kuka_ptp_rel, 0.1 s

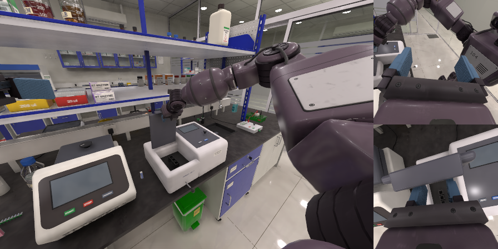R joints 116 73 -118 96 67 -39 -109, 750 -343 1148, 71 -6 -70, -10 -99 -1, 42. L joints 66 39 -16 104 -44 71 -40, 510 51 1348, -42 -90 -7, -91 42 -2, 94. Torso joints 241. Camera 177 -54 1387, 74 -53 -41, -58 -81 0

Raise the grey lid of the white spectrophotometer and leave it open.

R: PTP_REL {A1 -0.50, A2 -1.36, A3 0.18, A4 -2.62, A5 1.94, A6 0.62, A7 -1.94}
R: GRIP(42.3)
L: PTP_REL {A1 -0.02, A2 -0.02, A3 -0.02, A4 -0.09, A5 -0.01, A6 0.04, A7 -0.05}
